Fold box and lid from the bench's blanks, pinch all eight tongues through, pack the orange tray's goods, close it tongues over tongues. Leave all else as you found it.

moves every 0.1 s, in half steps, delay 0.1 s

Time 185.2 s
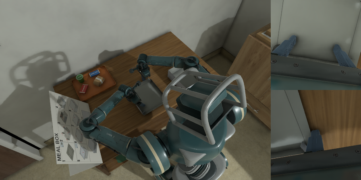C557 R494770447500600500447500585000e565706425 L485768405536590523551501414100e428703330

R505486494
R507484490
R512486484
R513490480
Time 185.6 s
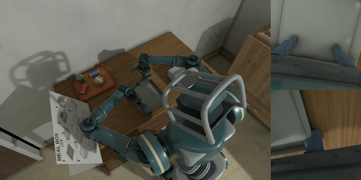C557 R494767445500600500447500585000e567705426 L485768405536590523551501414100e428703330

R512496481
R505500491
R491494516
R479486535 L500506500497498500460
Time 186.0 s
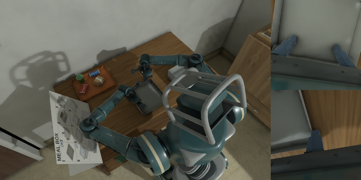C557 R497765442500600500447500585000e570704428 L485768405536590523551501414100e428703330

R481486526 L500468500497498500460
R493492510 L493430502497498497460
R501480501 L454428517494492486460
R497466494502500504500 L414462537488484472460
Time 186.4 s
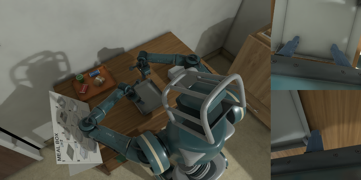C557 R494763447500600500447500585000e566703426 L485762405536590522552500415081e427700329

R482470464498508523500 L405490559484480464460
R472480430496516543500 L421498574483480462460
R469490425495514544500 L448502574485484469460
R466498439496510531500 L472508566488488478460
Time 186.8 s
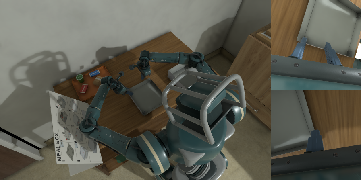C557 R490757440485599500452493587000e574702429 L467757416554582518560478423045e429705332

R463504452495506520500 L485510560489490482464
R461504456496504519500 L490510561489490482500
R453508451496506519500 L493508548491492486500
R435512435497508521500 L498504526
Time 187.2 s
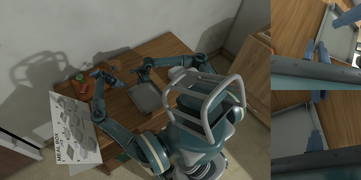C557 R483757428466594498459487590000e577705430 L462759429565574516561461431009e440709347

R435512435495506520500
R464508462498502511500
R491502492
hold
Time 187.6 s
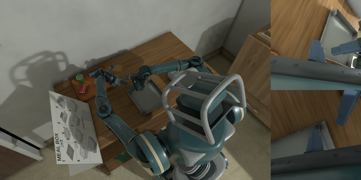C557 R472759417455589498464484592000e571709428 L462759432567572516561458433000e444710352

hold
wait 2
R501500501 L499500499
L500500497
hold
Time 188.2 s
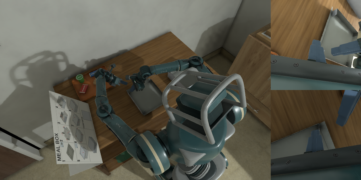C557 R472759417455589498464484592000e572709428 L462759432567573516561458433000e444710352

hold
hold
R501534499500502500500 L507506493
R503562497 L511514485501502499500
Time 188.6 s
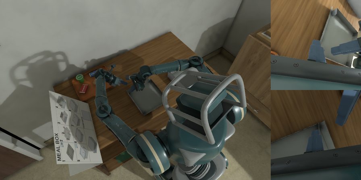C557 R472759417455589498464484592000e572709428 L462759432567573516561458433000e444710351

R503552497 L508538488
L504554496
R499500501 L505538494
R496500504 L508508488
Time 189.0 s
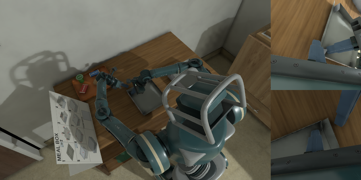C557 R472768417455589498465484592000e572713427 L463766430567572516560458432000e443714349

R495498506 L508490486
R495500506 L507490487
R496500507 L505492488
R497500506 L505494491
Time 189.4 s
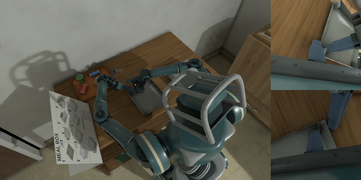C557 R472768418455589498465484592000e571713427 L465766427567572516560459432000e440714346

L504498493
R497500503 L504502496
R497500503
L501502499
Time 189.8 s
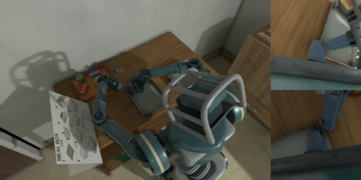C557 R471768419455589498465484592000e571713427 L466766426567572516560459432000e438714344

R500500503 L500502497
R499500504 L501502496
hold
R497500503 L503500497
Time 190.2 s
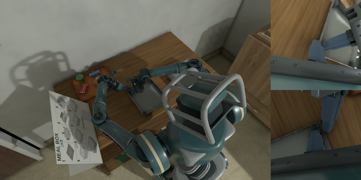C557 R471768419455589498465484592000e571713427 L466766425567572516560459432000e438714344

L503500497
R497500503 L503500497
hold
hold
